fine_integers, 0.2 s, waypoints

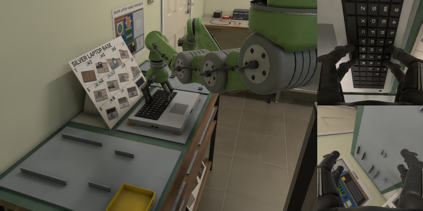R 481 -608 960, 35 -62 -70, -35 61 -71, 124, tips 18 -70 147, 18 70 147, -18 70 147, -18 -70 147. L 502 -272 856, 0 0 -100, 100 1 0, 67, tips 19 43 147, 18 -40 147, -18 -40 146, -18 40 147. Base. Camera 122 709 1392, 31 -82 -47, -94 -35 -1
48078,-60805,95967,-7005,26356,-11022,12437,1815,-7011,14689,1842,7027,14695,-1842,7035,14661,-1842,-6987,14659,50224,-27197,85566,-22030,-22330,-18,6744,1851,4344,14658,1842,-4000,14687,-1842,-4003,14623,-1842,4024,14657,0,0,0

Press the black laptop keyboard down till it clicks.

48083,-60730,95966,-7018,26376,-10954,12399,1815,-6954,14704,1842,7025,14698,-1842,6993,14652,-1842,-6948,14632,50190,-27188,84742,-22199,-22254,43,6731,1852,4158,14659,1842,-4195,14664,-1842,-4160,14643,-1842,4213,14672,-2,45,-2
